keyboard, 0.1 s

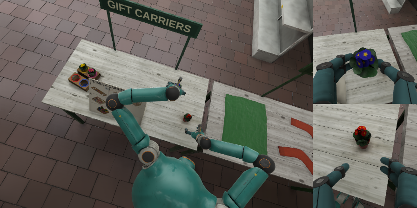R 415 1121 253, -2 84 54, 100 1 3, 73, tips 0 -46 145, 12 44 147, -12 45 146. L 239 864 464, 31 78 55, 87 0 -49, 52, tips 0 35 145, 12 -34 147, -12 -33 146. Base. Camera 1240, 11 92 37, 99 -12 0

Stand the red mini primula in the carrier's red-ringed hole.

R> a1 f9 w20 L> x15
